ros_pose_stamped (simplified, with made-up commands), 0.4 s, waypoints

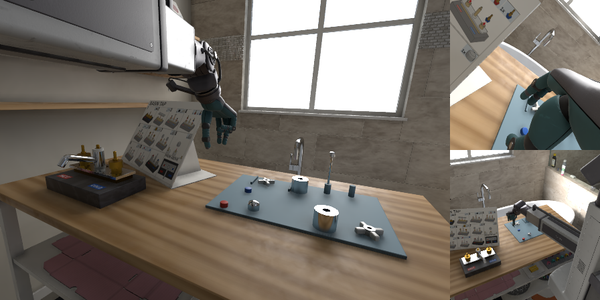R 706 211 157, 0 1 -100, 100 3 0, 58, tips 15 11 122, 24 84 123, 6 84 123, -8 31 78, -18 33 70. Base. Camera 201 -141 273, 83 52 -22, 54 -84 3
pose: {position: {x: 0.7059, y: 0.2111, z: 0.1569}, orientation: {x: -0.697, y: -0.717, z: -0.001, w: 0.003}}
gripper: {position: 0.0575}
thumb: {thumb_x: 0.0150, thumb_y: 0.0114, thumb_z: 0.1218}
index: {index_x: 0.0239, index_y: 0.0837, index_z: 0.1226}
middle: {middle_x: 0.0061, middle_y: 0.0841, middle_z: 0.1228}
ring: {ring_x: -0.0083, ring_y: 0.0309, ring_z: 0.0783}
little: {little_x: -0.0184, little_y: 0.0326, little_z: 0.0700}
base: {forward: 0.0000, left: 0.0000, turn_left: 0.000}

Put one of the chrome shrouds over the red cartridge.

pose: {position: {x: 0.7891, y: 0.0941, z: 0.1366}, orientation: {x: -0.687, y: -0.726, z: -0.003, w: 0.002}}
gripper: {position: 0.0580}
thumb: {thumb_x: 0.0150, thumb_y: 0.0111, thumb_z: 0.1218}
index: {index_x: 0.0239, index_y: 0.0839, index_z: 0.1226}
middle: {middle_x: 0.0058, middle_y: 0.0846, middle_z: 0.1228}
ring: {ring_x: -0.0083, ring_y: 0.0308, ring_z: 0.0782}
little: {little_x: -0.0183, little_y: 0.0327, little_z: 0.0703}
